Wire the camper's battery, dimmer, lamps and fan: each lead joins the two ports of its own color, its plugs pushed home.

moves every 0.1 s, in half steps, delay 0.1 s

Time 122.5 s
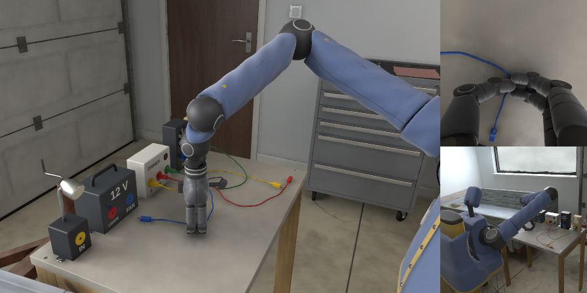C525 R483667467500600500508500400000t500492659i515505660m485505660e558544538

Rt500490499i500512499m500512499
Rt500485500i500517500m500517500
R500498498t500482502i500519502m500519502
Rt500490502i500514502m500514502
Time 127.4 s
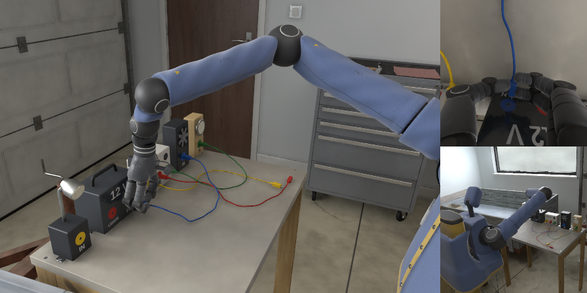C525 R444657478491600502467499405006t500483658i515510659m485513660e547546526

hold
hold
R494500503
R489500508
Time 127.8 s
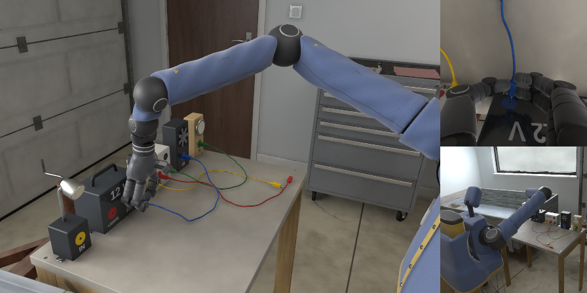C525 R443657479491600503465500406006t500483658i515510659m485513660e546546525

R489500506500502500500
R490496503
R490496501
R488496502
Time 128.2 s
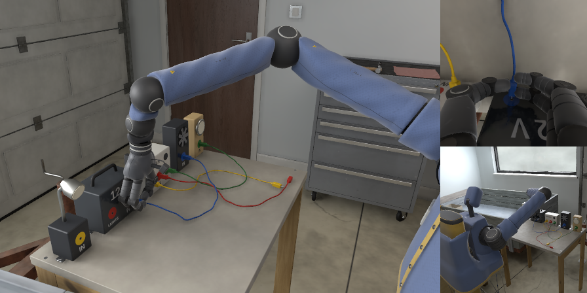C525 R440657480492600503464500407006t500483658i515510659m485513660e545547524

R488498502
R486496504
R483496507
R479496509
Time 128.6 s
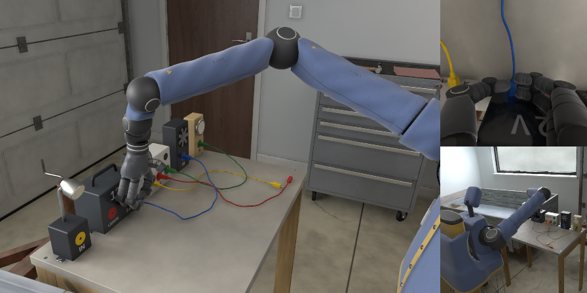C525 R438657481492600503464500407006t500483658i515510659m485513660e544548523

hold
hold
R496496503
R502496500
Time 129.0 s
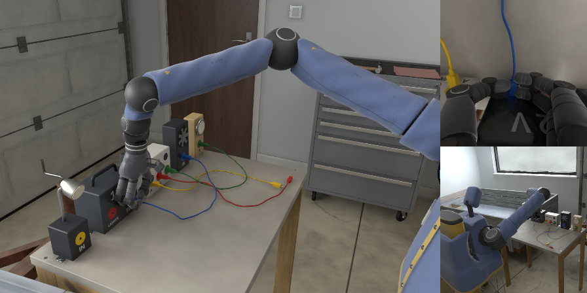C525 R437657481491600503464500407006t500483658i515510659m485513660e544548522

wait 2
R502496498
R504496497t500515491i500491494m500488493
Rt500503497i500503499m500500498
Rt500494500i500511501m500508500
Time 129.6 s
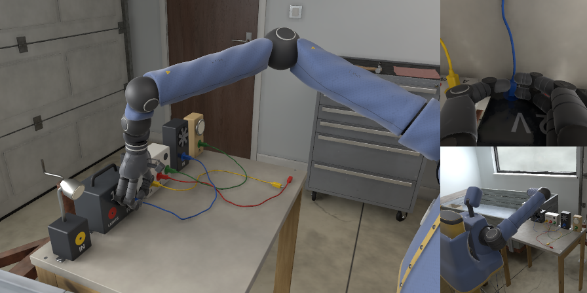C525 R438657481491600503464500407006t500483658i515510659m485513660e544548523

Rt500492500i500513501m500509500
Rt500492501i500512501m500509500
Rt500496500i500505500m500505500
R505490495t500496500i500504500m500504500
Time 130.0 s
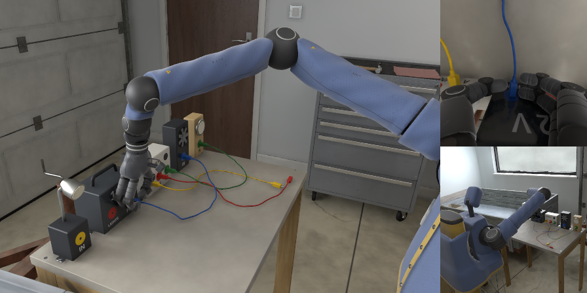C525 R438657481491600503464500407022t500477658i515522660m485521660e544548523

R521472493t500493501i500506500m500507500e511480504
R545456493500502502500t500494500m500506500e535448515
R579452502501510508500e566440547
R601458515500518516500e590448577
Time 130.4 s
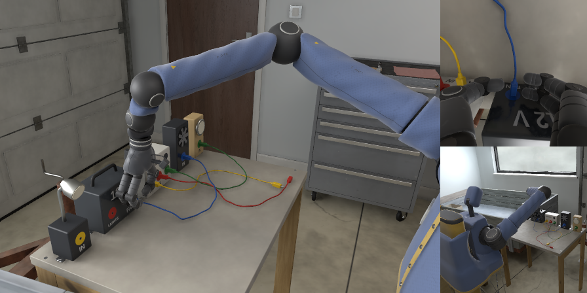C525 R441654481491600503464500407033t500472659i515526660m485527660e548542525

R605472527500524526500i500501500e608466601
R600484532499526536500e613486608
R598492534498528543500e618504610
R596492534499530549500e616514602
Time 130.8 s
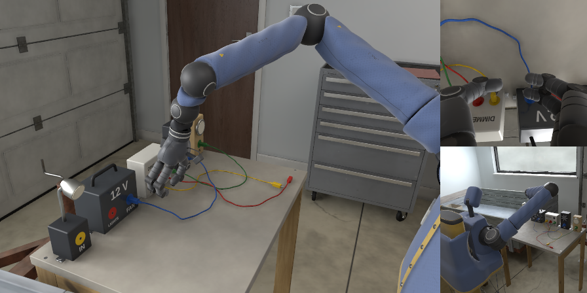C525 R463646486473596507450492414038t500469658i515529660m485530660e570533544

R598492536497532551500e613522592
R603494539494534552500e607526581
R610496544488538540500e601524570
R610496548483540523500e591516553
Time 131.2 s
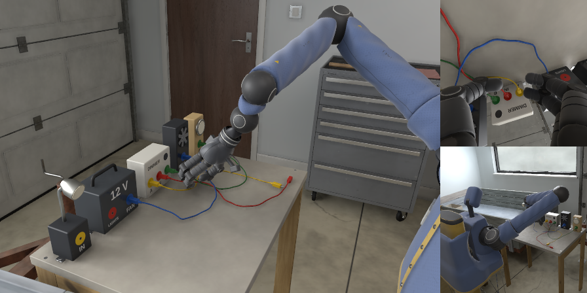C525 R483644495442580515438469428038t500469658i515530660m485530660e594536563

R607496551481542507500e585504542
R607494553477542497500e588500535
R605496553476544491500e588500531
R610498556476546485500e591500527
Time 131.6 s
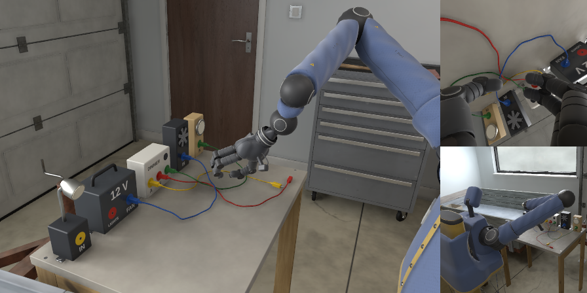C525 R505644506439577521425453454038t500469658i515530660m485530660e613537572

R603498555474544476500e586502521
R599498554473544466500e575500515
R595500551473544457500e561486505
R590502549475542455500e547486501
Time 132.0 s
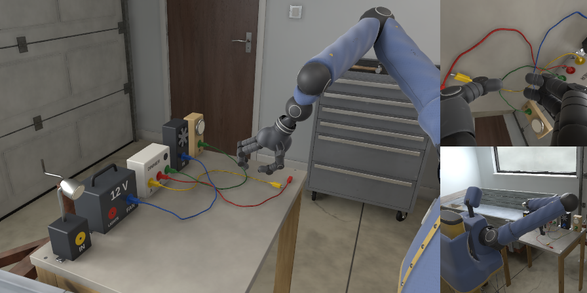C525 R525644517455586522411457484038t500469658i515530660m485530660e631537577

R591506551477540455500e541494504
R593516553480538459500e540488500
R588528547485534468500e539500502
R575536539492528477500e534520513
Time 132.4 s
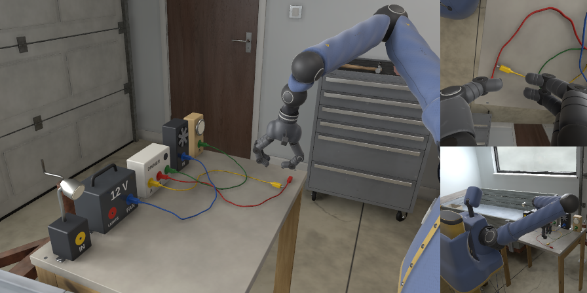C525 R548647529491599513403488520038t500469658i515530660m485530660e642535577

R553544528496520486500e519534517
R528544514499510492500
R511532504
R502514500
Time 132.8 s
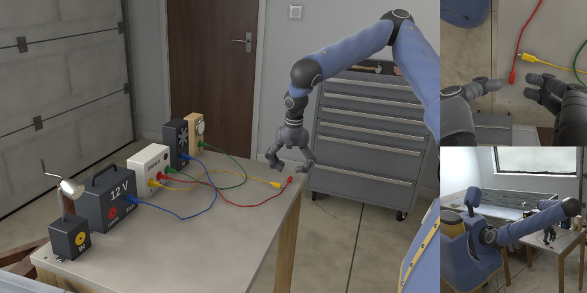C525 R560656536503600509406499535038t500469658i515530660m485530660e647539580

hold
hold
R502514502500502500500t500505500i500495500m500495500
R503534506
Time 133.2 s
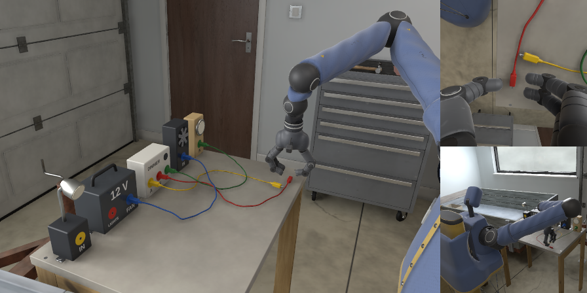C525 R560658536504599510406500535038t500469658i515530660m485530660e646540580

R503542506t500505500m500495500
R501536504i500495500m500495500e495520507
R502524500t500502500i500495500m500495500
R502512498t500502500i500495500m500495500
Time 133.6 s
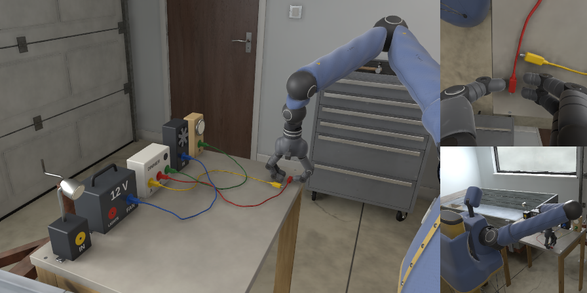C525 R560666538504599509407500536028t500474658i515524660m485524660e644544582

Rt500503500i500496501m500495500
Rt500503500i500496501m500495500
Rt500504500m500495500
Rt500504500i500497502m500495500
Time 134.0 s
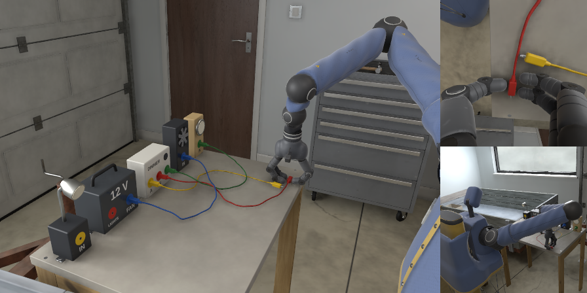C525 R560668538503599510407500536019t500477658i515519658m485518660e644545582

Rt500504500i500497502m500495500
Rt500504501i500497502m500495500
Rt500504500i500497501m500495500
Rt500498500i500497501m500500499
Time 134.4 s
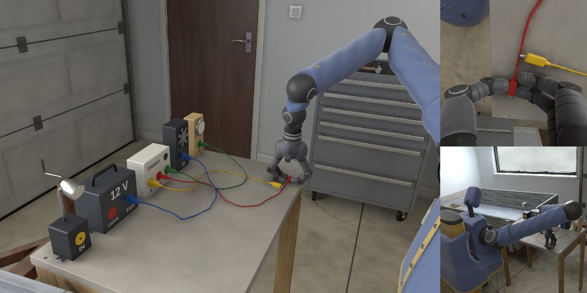C525 R560668538503599509407500536011t500481658i515515659m485513660e644545582

Rt500499500i500501501m500499499
Rt500507496i500496498m500493496
Rt500516491i500491495m500487493
Rt500521488i500486493m500483490
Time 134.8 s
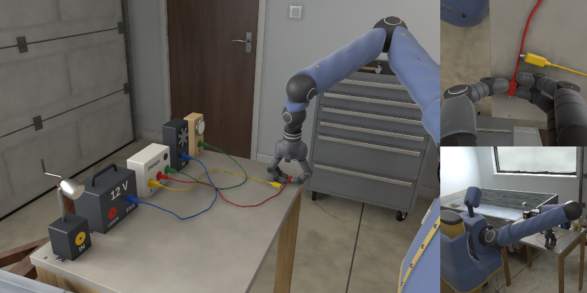C525 R560668538503599509407500536010t500481658i515514658m485513660e644545582

Ri500486493m500482490
hold
Rt500520488i500487494
hold
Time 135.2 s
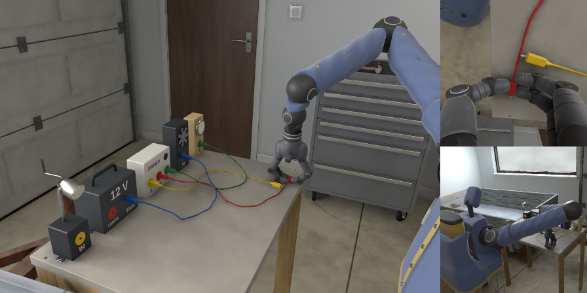C525 R560668538504599510407500536006t500483658i515511657m485513660e644545582

R500496498
R497478496
R495454493500498502500
R483424480503488506500t500520487i500486493m500480489e514464486
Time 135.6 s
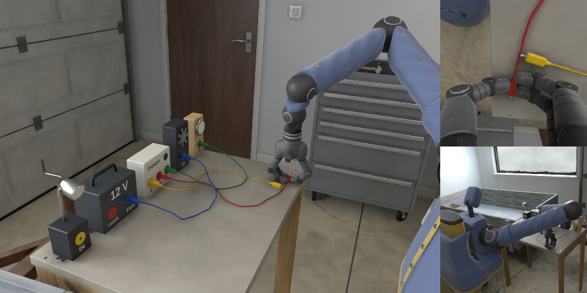C525 R560667538504599510407500536006t500484658i515511658m485513660e644544582

R466406465505478509500e503450477
R441414444511470517500e482450476
R423440429514466526500e464458475
R412464422515464534500e456470478
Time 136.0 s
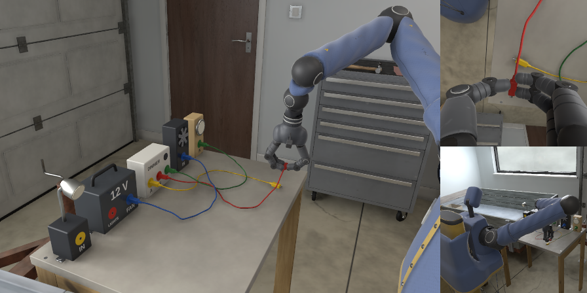C525 R553650531495599513403492522006t500484658i515511658m485513661e644535578

R411478420518462538500e451480483
R411486418520460537500e441488487
R409492417520458537500e431498484
R404496415519456532500e420504482
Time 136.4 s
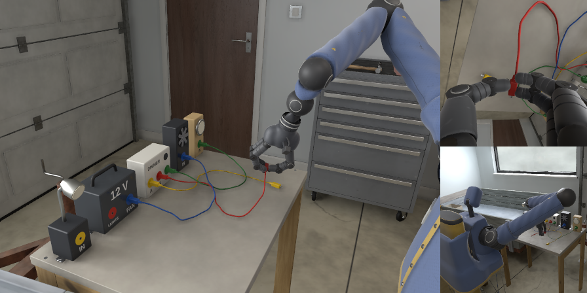C525 R534645515467592520406467493006t500484658i515511658m485513661e631527572

R405498417518456524500e416506480
R400498416519454517500e409508475
R398500416518456513500e409514473
R396504416520456511500e409518471
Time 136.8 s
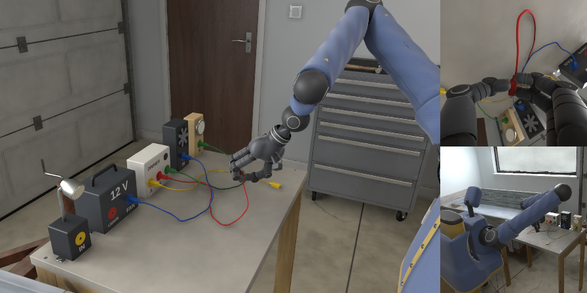C525 R513644498445582518420455460006t500484658i515511658m485513661e611526565

R396504416520456509500e412522469
R395506421518458497500e413518462
R396506425515460482500e414512452
R392506427513462466500e408504437
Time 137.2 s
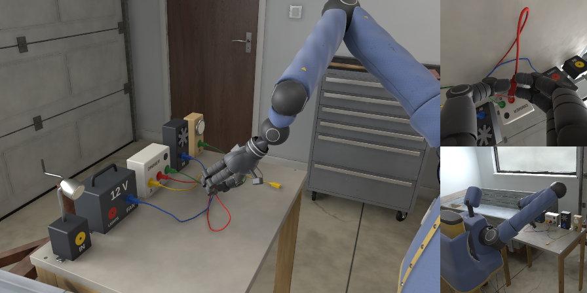C525 R491645481439578511438461432006t500484658i515511658m485513661e591527555

R395508433510464456500e401502422
R396508439507468452500e396504410
R399510444505470453500e385534410
R400518456504472457500e386554414
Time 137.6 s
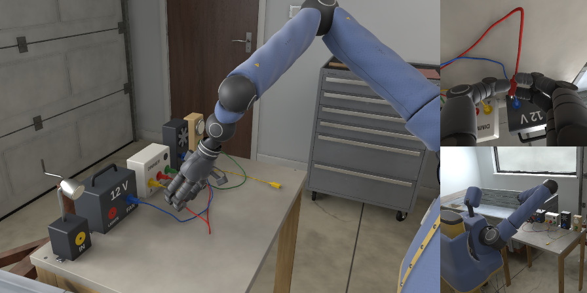C525 R469648466462592505450484415006t500484658i515511658m485513661e569526537

R400524466503474465500
R404524478502476473500
R410522493504480483500
R420520508503486491500
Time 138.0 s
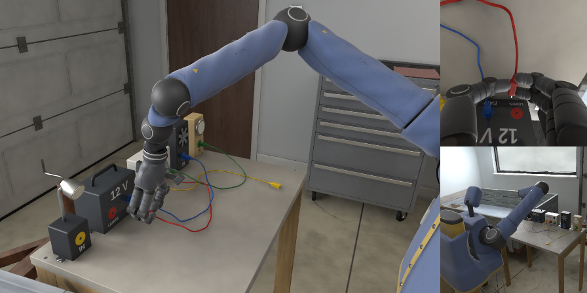C525 R449653459488599502465497406006t500484658i515511658m485513661e547535517

R438510515502492500500
R458504516e480514473
R481498509e490506485
hold
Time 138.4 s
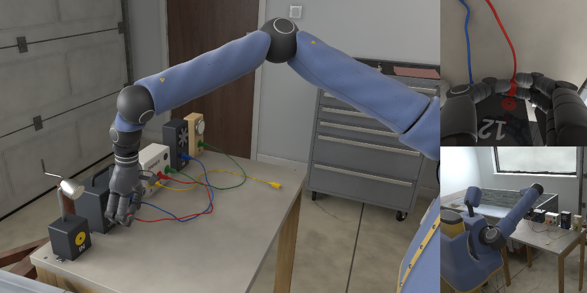C525 R436657461493600501472499404006t500484658i515511658m485513661e539540507

hold
hold
R500498498
hold
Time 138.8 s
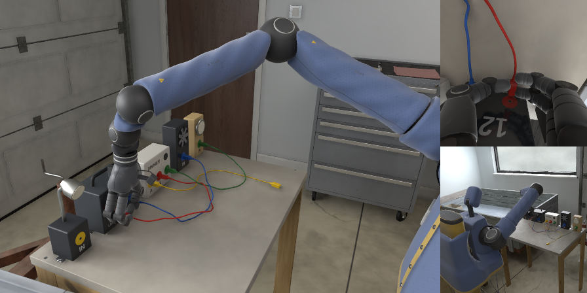C525 R435657461492600502472500404006t500484658i515511658m485513661e539540506

R500498498
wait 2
R496498499500508498500
R492500499500512498500
R490500501
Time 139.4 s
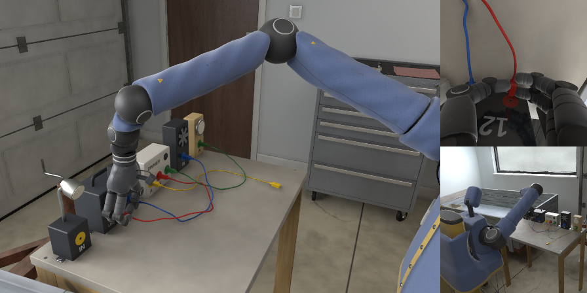C525 R434657461492600502468499405006t500484658i515511658m485513661e539540506

R492498503502504500500
R490496503
R490496501500500500500
R488498502
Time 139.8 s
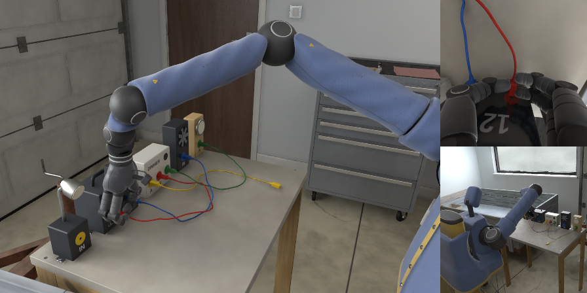C525 R432657462493600503466500406006t500484658i515511658m485513661e537542504

R486498504
R481496507
R475498510
hold
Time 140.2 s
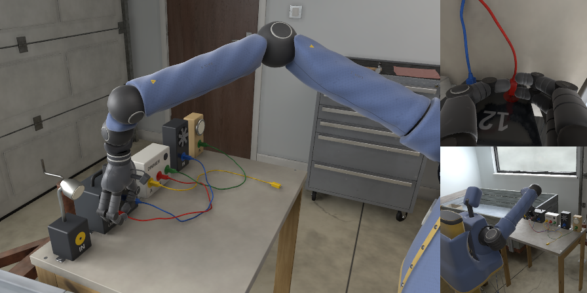C525 R431657462493600502466500406006t500483659i515511659m485512661e536543503

hold
R485496508t500522486i500484491m500480488
R491496507
R493496507
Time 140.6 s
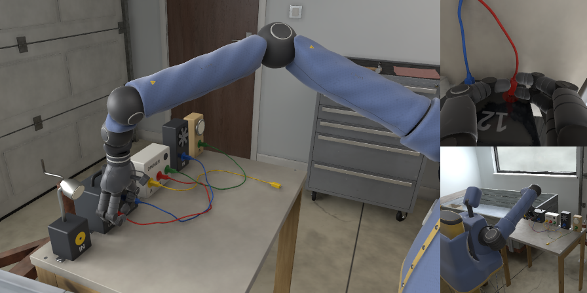C525 R431657462493600503466500406007t500483659i515512660m485512661e536543503

hold
hold
hold
R481496507
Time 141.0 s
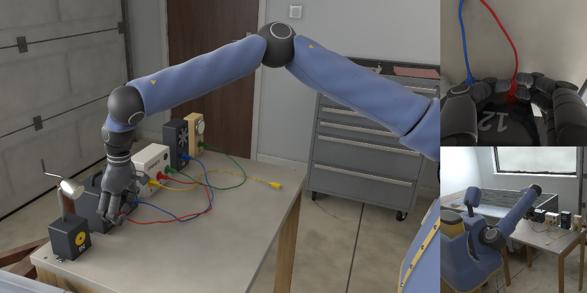C525 R431657462493600503466500406006t500484659i515512659m485512661e536543503

R473498510
R468498515
R477496511
hold
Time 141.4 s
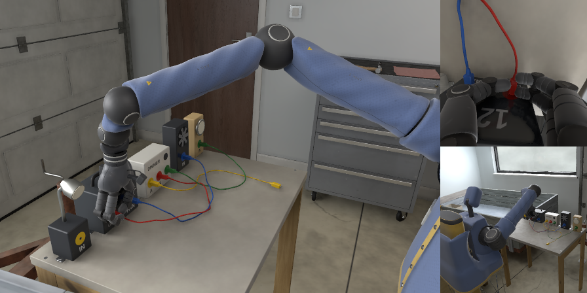C525 R429657463494600502466500406006t500484659i515512659m485512662e535544502

hold
R489496506
R498496502
R500496500
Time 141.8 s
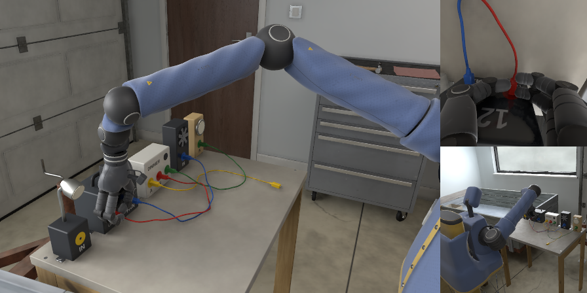C525 R429657463493600502467500406006t500484659i515512659m485512662e535544502

hold
R500494500
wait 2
R500496500t500515489i500490494m500486491
R502496500t500503496i500501499m500499496
Rt500494499i500509501m500508498
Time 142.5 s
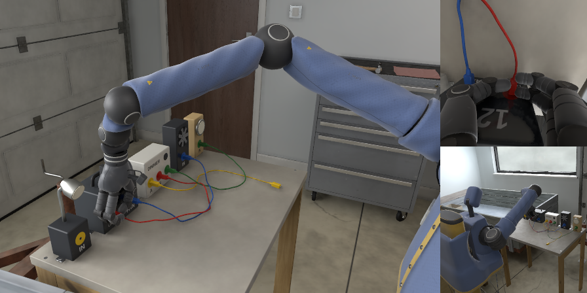C525 R429657463493600502466500406006t500484659i515512659m485513662e536544502

Rt500492500i500511502m500510499
Rt500491500i500511502m500510499
Rt500496501i500505501m500508500
R501498496t500499500i500501500
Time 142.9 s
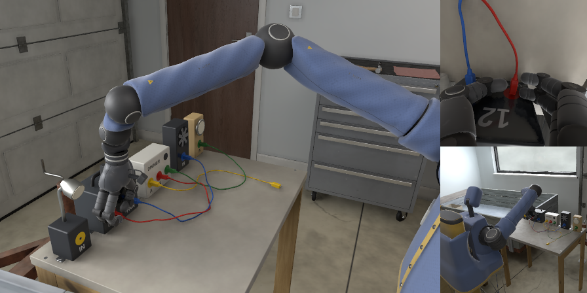C525 R429657463493600502466500406024t500476658i515523660m485522660e536543503

Rm500500501e497500492
Rm500497501
Rm500497500
R510488497t500493500i500507500m500505500
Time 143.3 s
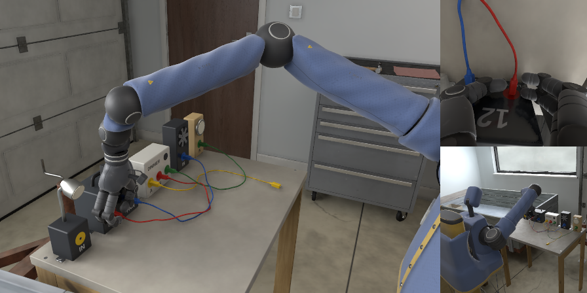C525 R429657463493600502466500406025t500476658i515523660m485524661e536542502

R525470494
R554454498500492502500m500506500
R584452510501476506500
R601460527504462516500
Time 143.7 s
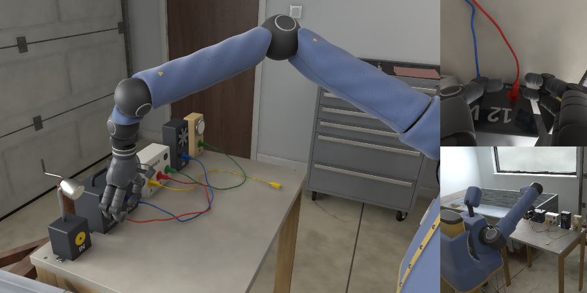C525 R437651463491600503470500405037t500469659i515529660m485529660e540538506

R601472537510452527500e606448613
R597484540513448534500e614454610
R595490540520446539500
R591492541529444542500
